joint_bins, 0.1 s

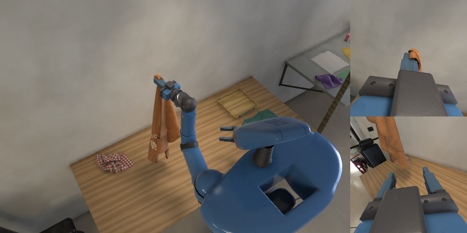R joints 29 -9 125 74 -82 -62, 479 -194 1202, 67 72 -18, 73 -68 0, 70. L joints -19 67 117 -30 -91 -2, 645 142 1717, 98 20 3, 20 -98 0, 2. Torso joints 837. Base. Camera -347 618 2741, 56 -32 -77, -53 -85 -3

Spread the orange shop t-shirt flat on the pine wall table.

130 128 127 131 125 126 190 127 129 127 126 129 128 0 128 128 128 128
